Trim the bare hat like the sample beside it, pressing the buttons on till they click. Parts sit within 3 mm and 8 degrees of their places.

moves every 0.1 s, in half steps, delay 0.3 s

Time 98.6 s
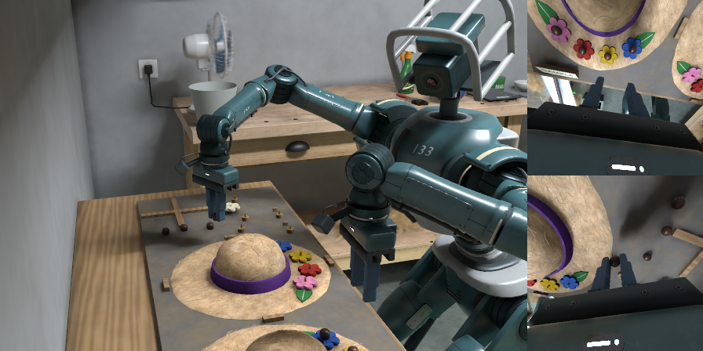C520 R475639568499600500429500570018e510571633 L538626461500600500476500597040e603593428

R597518471
R586518474
R564516480
R540512485
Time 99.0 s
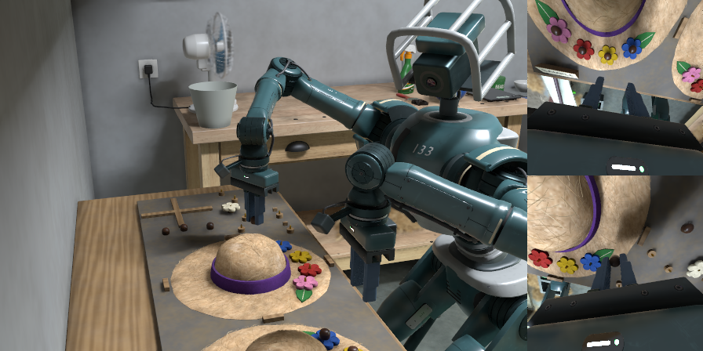C520 R498641562499600500429500570018e512566632 L538626461500600500476500597040e603593428

R520506492
R507502497
hold
hold
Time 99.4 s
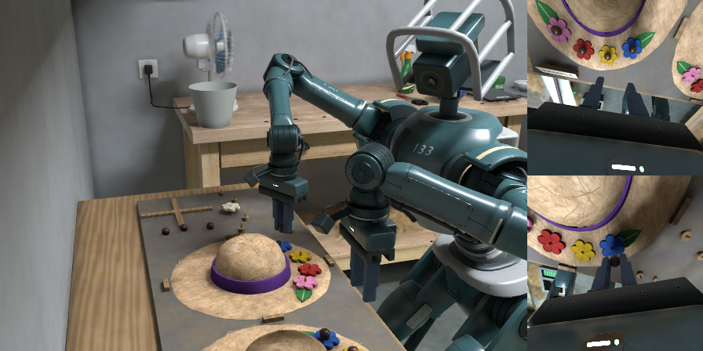C520 R509644558500600500429500570018e512565629 L538626461500600500476500597040e603593428

R489508493
R480518489
R484522490
R493520496
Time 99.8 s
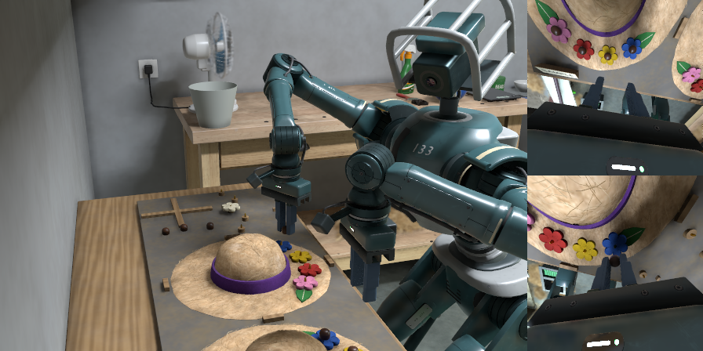C520 R510644557500600500429500570018e512565629 L538626461500600500476500597040e603593428

R498518500
R500518500
R500512500
hold
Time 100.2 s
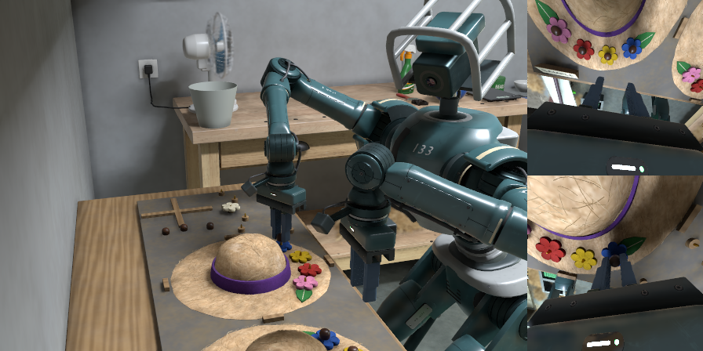C520 R507648556500600500429500570018e510567626 L538626461500600500476500597040e603593428

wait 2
R500506500
R500512500
R500516500
R500518500
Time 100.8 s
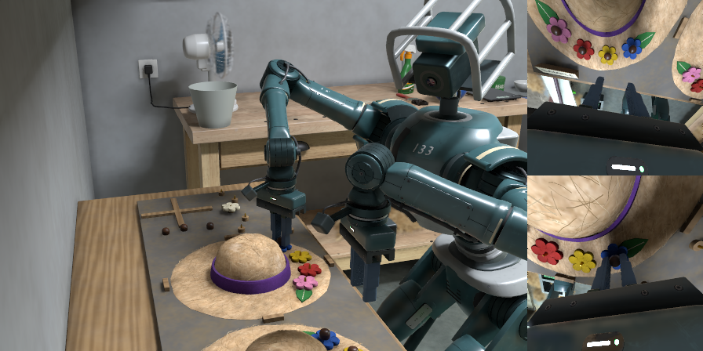C520 R507650556500600500429500570018e509569626 L539626461500600500476500597040e603593428

hold
hold
R500510500
R500504500
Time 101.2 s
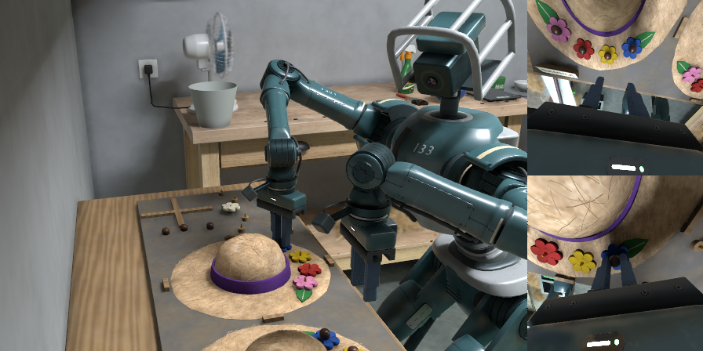C520 R507651556500600500429500570018e509569626 L539626461500600500476500597040e603593428

hold
hold
R500500500
hold
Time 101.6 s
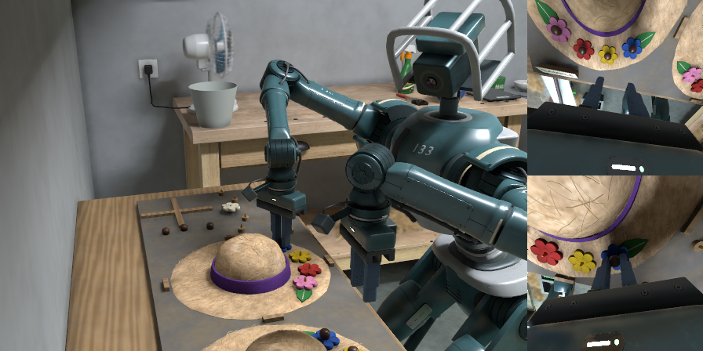C520 R507651556500600500429500570018e509569626 L539626461500600500476500597040e603593428

hold
hold
R500500500500500500513
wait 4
R500488500
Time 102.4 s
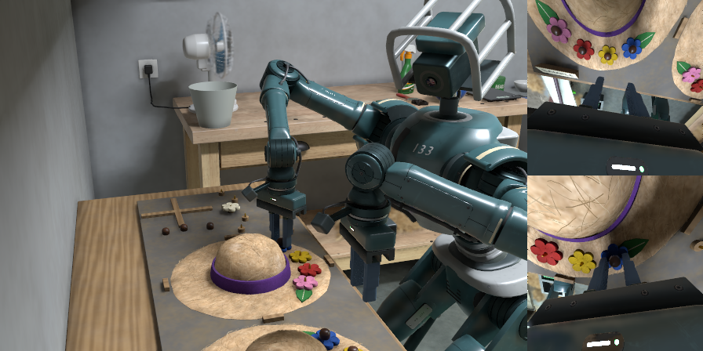C520 R507651556500600500429500570030e509569626 L538626461500600500476500597040e603593428

R500474500
R492460506
R484452517
R462456541
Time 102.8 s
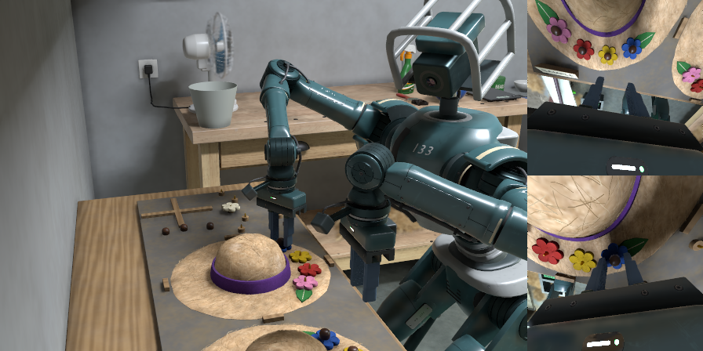C520 R507649556500600500429500570031e509568626 L538626461500600500476500597040e603593428

R440472564
R425488579
R420496582e513518560
R420504582e513520552
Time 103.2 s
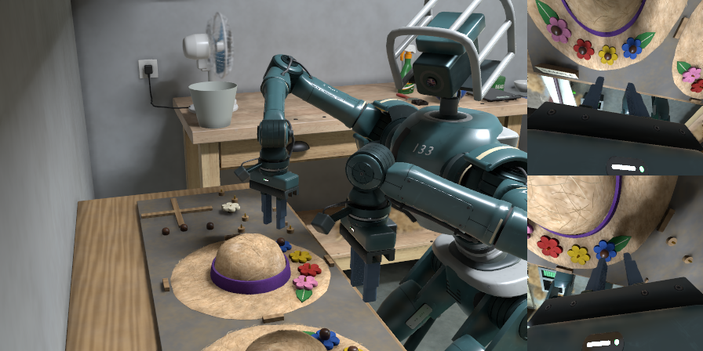C520 R500640564500600499429500570031e512567636 L539626461500600500476500597040e603593428

R420512582e510524545
R425520579
R433524571
R449522554
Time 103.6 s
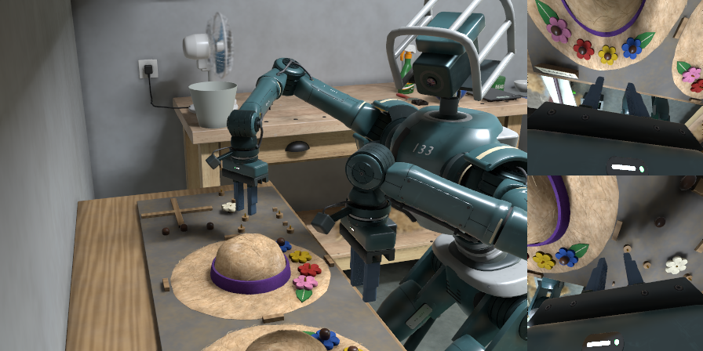C520 R483640581500600499429501570031e515572648 L539626461500600500476500597040e603593428

R465516537
R481508518
hold
hold
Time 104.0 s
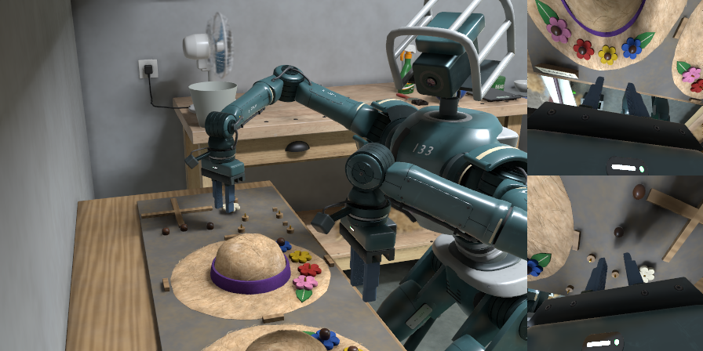C520 R472644593500600499428501570031e515576652 L538626461500600500476500597040e603593428

hold
R500500500
R498500500
R487506487
R472514471
R468524468
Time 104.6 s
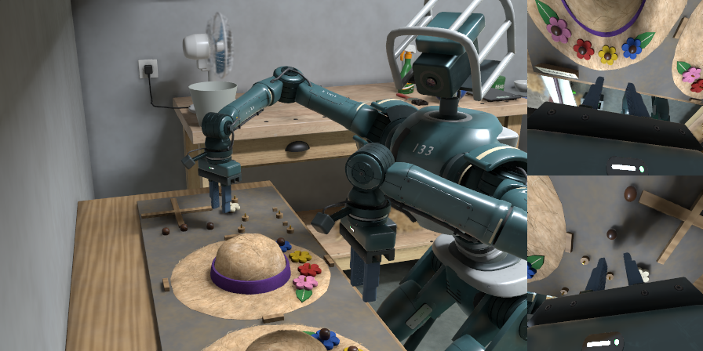C520 R471645594500600500429500570031e515577653 L538626461500600500476500597040e603593428

R475532476
R486538489
R495536497
R498524500
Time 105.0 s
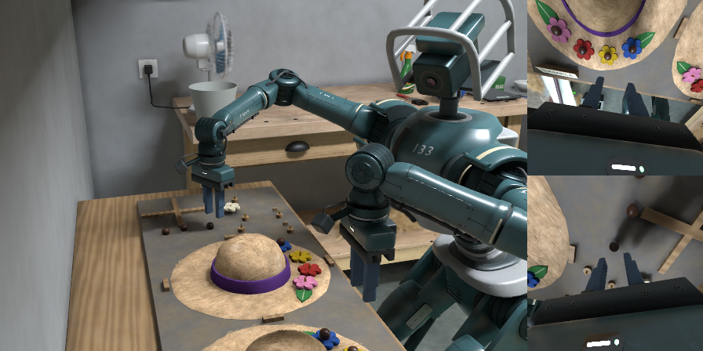C520 R465649589500600500429500570031e511579646 L538626461500600500476500597040e603593428

hold
hold
hold
R500500500500500500478
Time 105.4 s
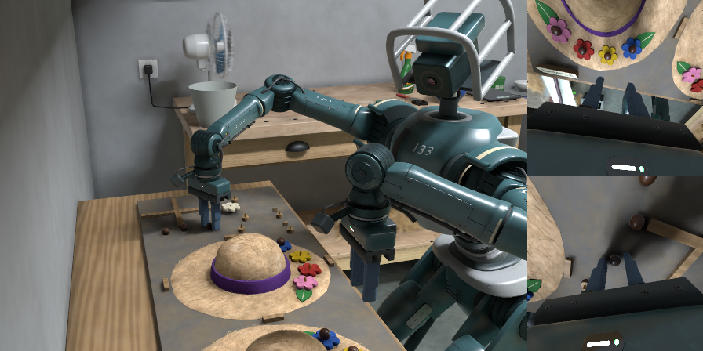C520 R464655588500600500429500570031e510581645 L538626461500600500476500597040e603593428

hold
hold
hold
hold
hold
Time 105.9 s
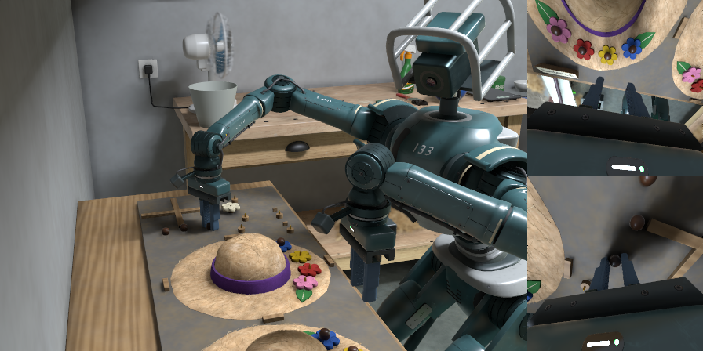C520 R464655588500600500429500570019e510582645 L538626461500600500476500597040e603593428

R502494500
R502478500
R505458497e508476500
R515442489
R537442474
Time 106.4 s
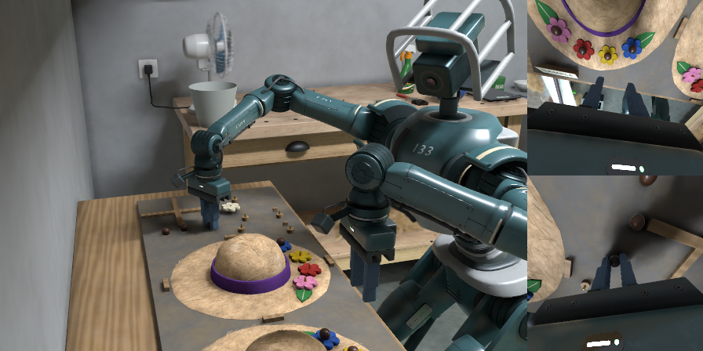C520 R464654588500600500429500570018e510581645 L538626461500600500476500597040e603593428

R566454453
R590472438
R600482432
R600488432e503468470
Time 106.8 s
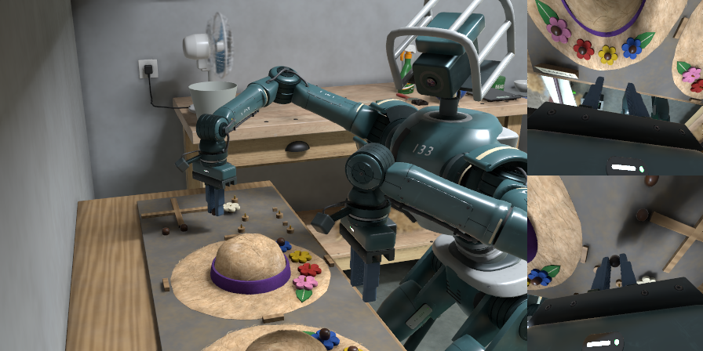C520 R470643584500600500429500570018e512576645 L538626461500600500476500597040e603593428

R598496432
R598504430
R600512430
R594516431
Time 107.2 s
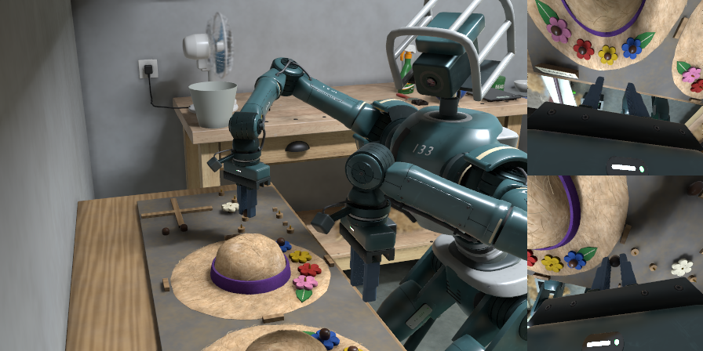C520 R490639570499600500429499570018e513569641 L538626461500600500476500597040e603593428

R585520431
R571522438e498486426
R549518454
R529512470
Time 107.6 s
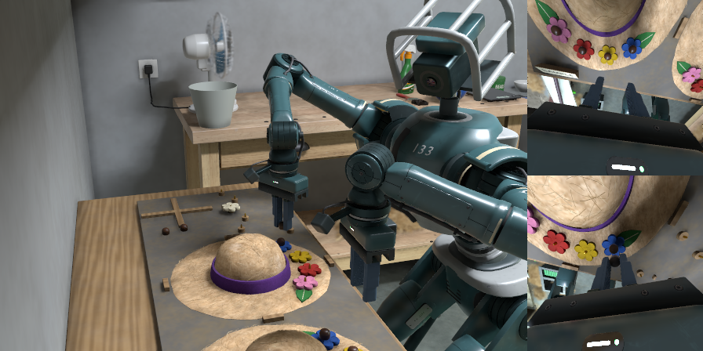C520 R513642553499600500429500570018e511564625 L538626461500600500476500597040e603593428

hold
hold
hold
hold
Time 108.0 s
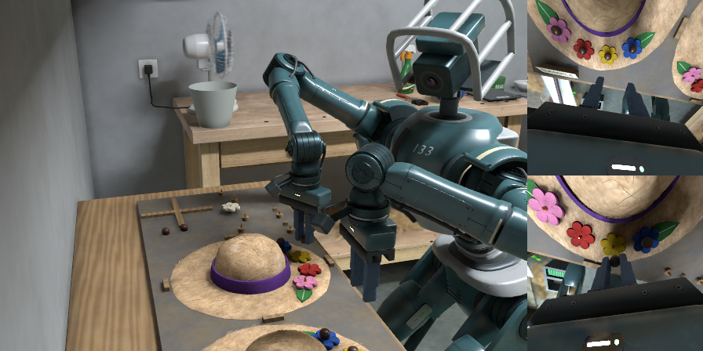C520 R520645546500600500428500570018e512563616 L538626461500600500476500597040e603593428

R492508492
R483518486
R486522489
R493520496
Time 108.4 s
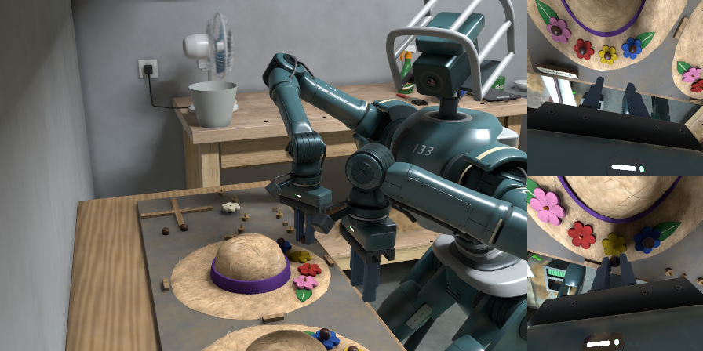C520 R520645546500600500429500570018e512563616 L538626461500600500476500597040e603593428

R498518500
R500516500
R500510500
hold
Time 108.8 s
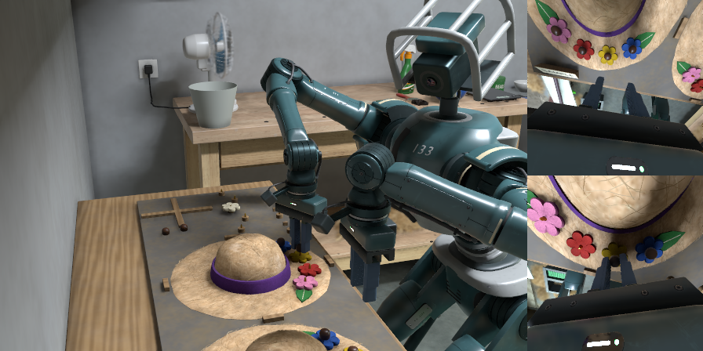C520 R518649544500600500429500570018e510566613 L538626461500600500476500597040e603593428

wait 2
R500508500
R500514500
R500514500
R498516500
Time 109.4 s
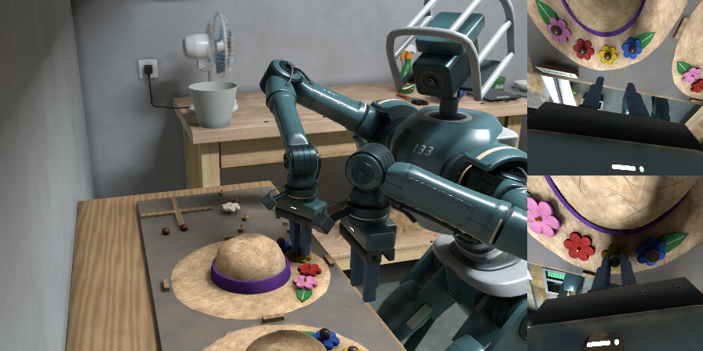C520 R518651544500600500429500570018e510567613 L538626461500600500476500597040e603593428

hold
hold
R500510500
R500504500
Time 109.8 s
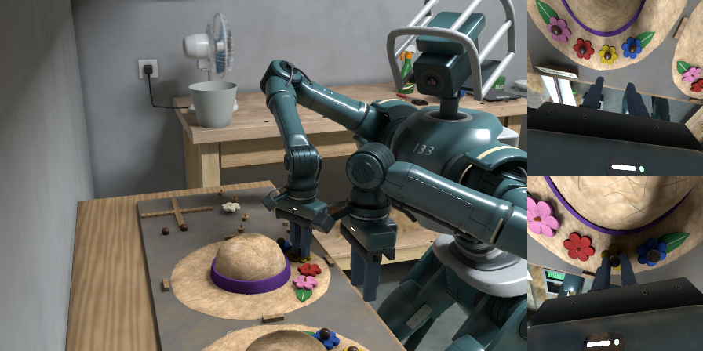C520 R518652544500600500429500570018e509567613 L539626461500600500476500597040e603593428

hold
hold
R500500500
hold
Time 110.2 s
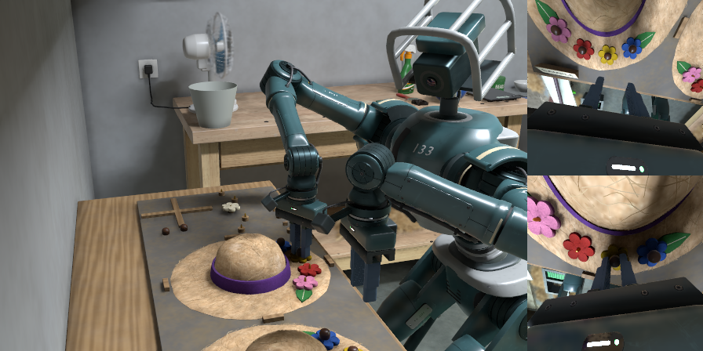C520 R518652544500600500429500570018e509567613 L539626461500600500476500597040e603593428

hold
hold
R500500500500500500513
hold
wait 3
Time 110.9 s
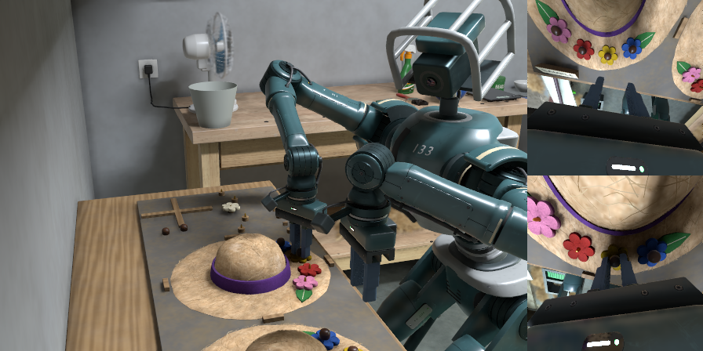C520 R518652544500600500429500570023e509567613 L538626461500600500476500597040e603593428

R500490500
R500474502
R494458509500494500500
R485450521500488500500
R465456545500478500500
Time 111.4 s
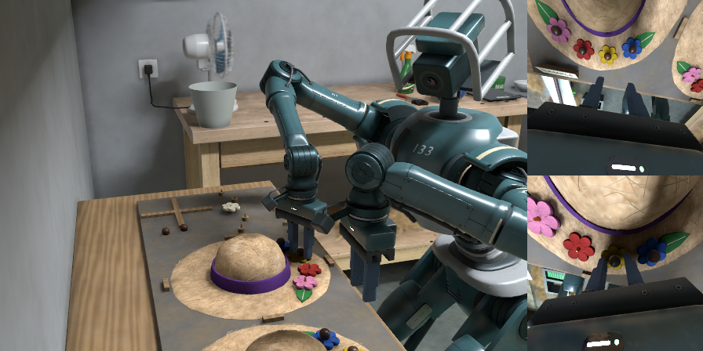C520 R518651544500600500429500570031e510567613 L538626461500600500476500597040e603593428

R443468569500470500500
R425480575502462500500
R413486568502456500500
R406488563500452500500
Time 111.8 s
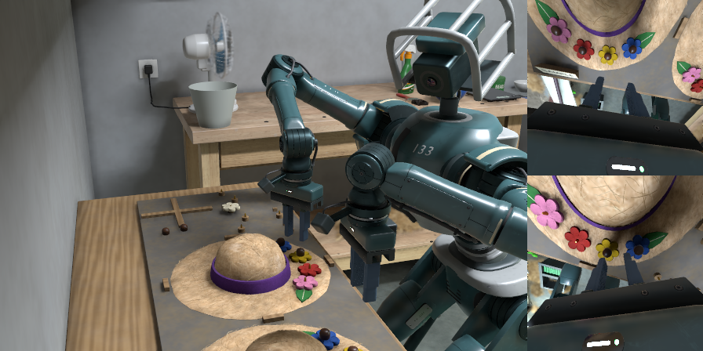C520 R514642549500600500423500563031e511565621 L539626461500600500476500597040e603593428

R402492560500448500500e502524544
R401498557502446500500
R401502555502446500500
R401508555500448500500
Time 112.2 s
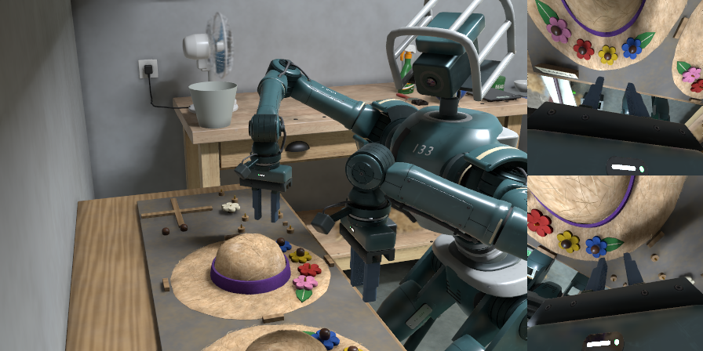C520 R497638564500600500407500537031e511570637 L538626461500600500476500597040e603593428

R399510555500448502500
R401514555500450502500
R404518554500454502500
R408522553502462502500
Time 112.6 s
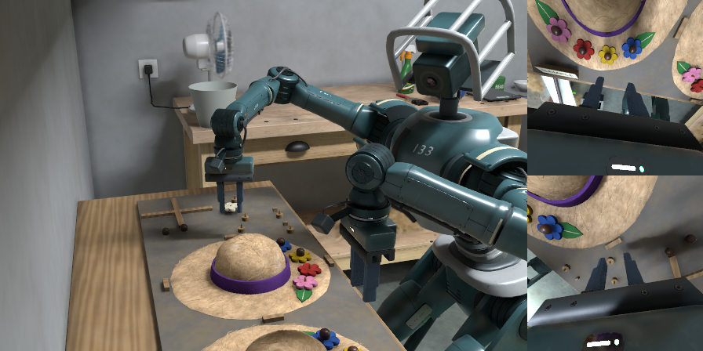C520 R475638576501600500400501500031e510576642 L538626461500600500476500597040e603593428

R418522547502468500500
R437518535500478500500
R456514521500486502500
R477506509
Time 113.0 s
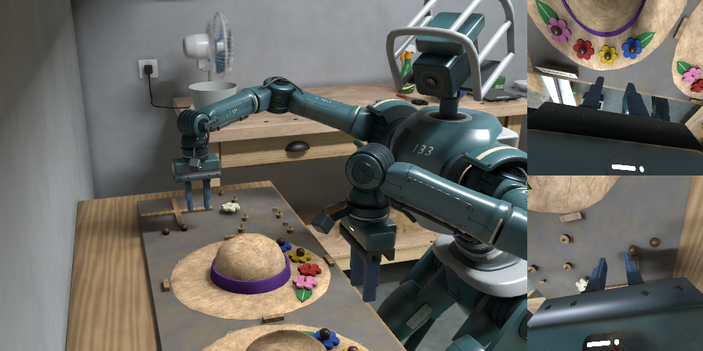C520 R455642588500600500405500468031e508583641 L538626461500600500476500597040e603593428

R491502502
hold
hold
R509508479
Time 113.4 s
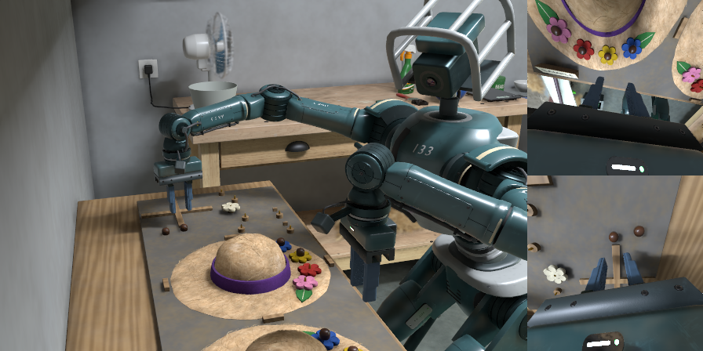C520 R445645594500600500410500457031e506586637 L538626461500600500476500597040e603593428

R515518460e497496485
R515528460
R510532474
R505536489
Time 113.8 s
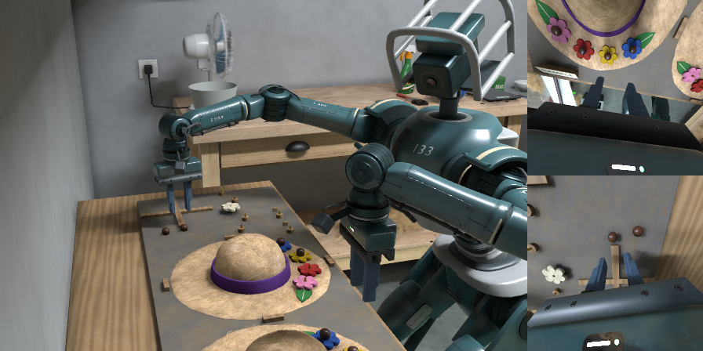C520 R445646593500600500410500457031e506586637 L538626461500600500476500597040e603593428

R501534496
R500522500
hold
hold
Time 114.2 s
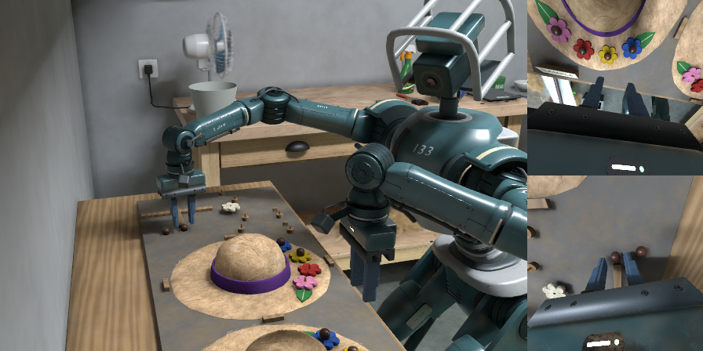C520 R448653587500600500410500457031e504589634 L538626461500600500476500597040e603593428

hold
R500500500500500500478
hold
hold
hold
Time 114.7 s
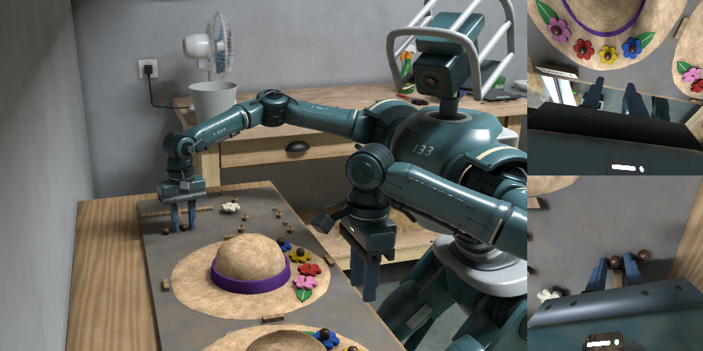C520 R448655587500600500410500457031e504589634 L538626461500600500476500597040e603593428

hold
hold
R500490500
R500472500
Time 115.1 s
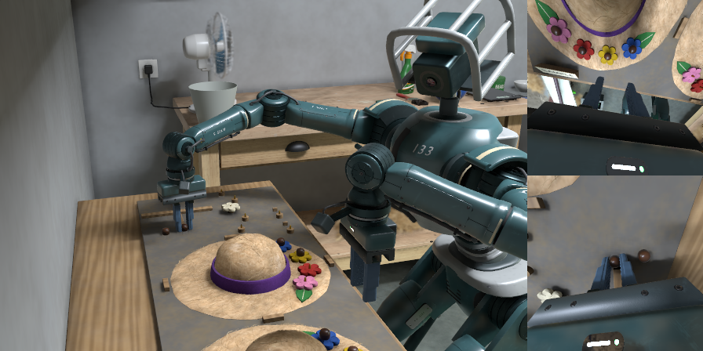C520 R448655587500600500410500457018e504589634 L538626461500600500476500597040e603593428

R509454496
R525442489
R550446477
R581460461
R601474451
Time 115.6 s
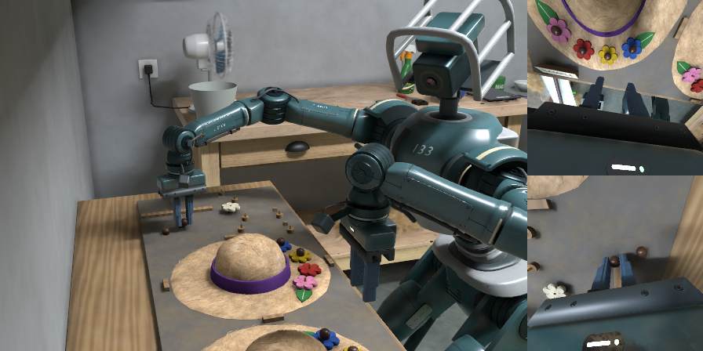C520 R448650586500600500410500457017e505587635 L538626461500600500476500597040e603593428

R608482449e513472513
R610488449e511472505
R612492448e507476495
R610494447e503478486
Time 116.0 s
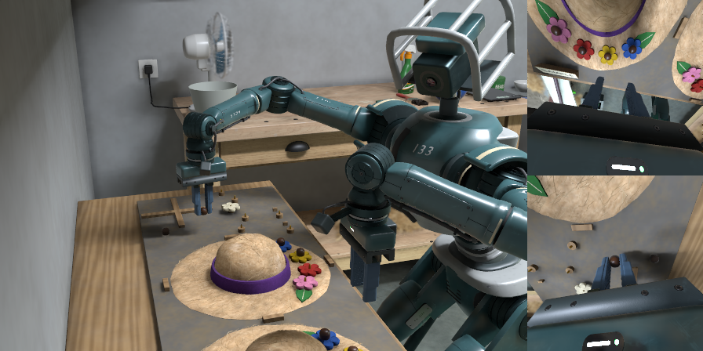C520 R464641579499600500410499457017e508581639 L538626461500600500476500597040e603593428

R609498447e501478478
R609504445e498480465
R607508442e496480454
R600512432
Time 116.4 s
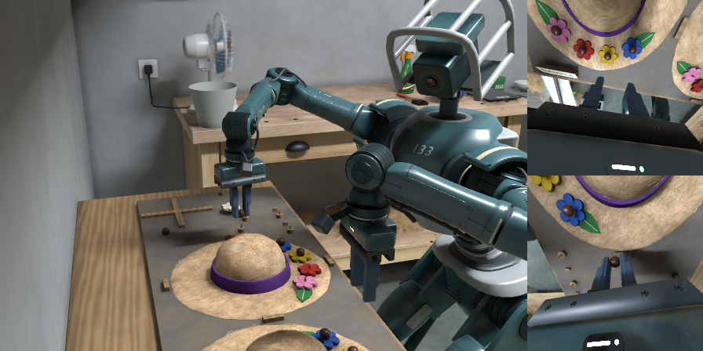C520 R487638568499600500410499457017e510575639 L538626461500600500476500597040e603593428

R586516421
R568520411
R546520406
R528518414
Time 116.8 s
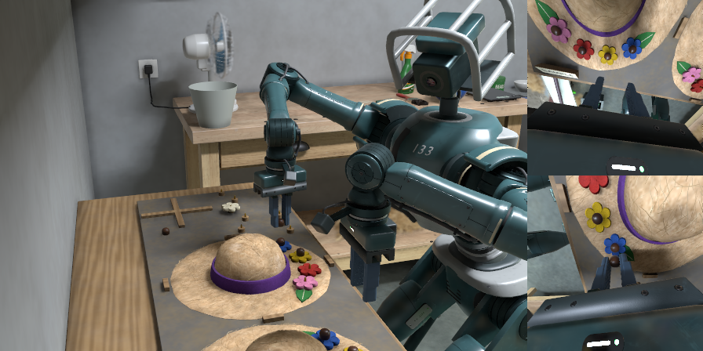C520 R511640553499600500410499457017e508570624 L539626461500600500476500597040e603593428

R514514438e504504435
R506510464
hold
hold
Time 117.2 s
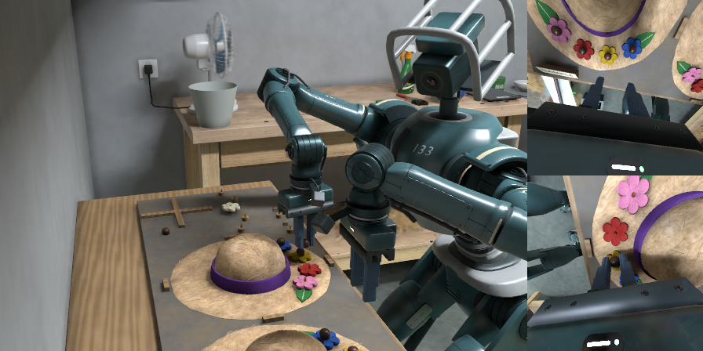C520 R520644537500600500410500457017e508571608 L538626461500600500476500597040e603593428

hold
hold
R502508490
R502516482
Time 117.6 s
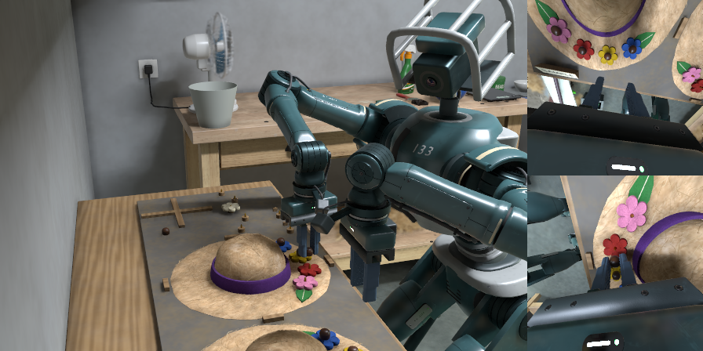C520 R521645532500600500410500457017e508571603 L538626461500600500476500597040e603593428

R501520486
R501520494
R500518500
R500516500
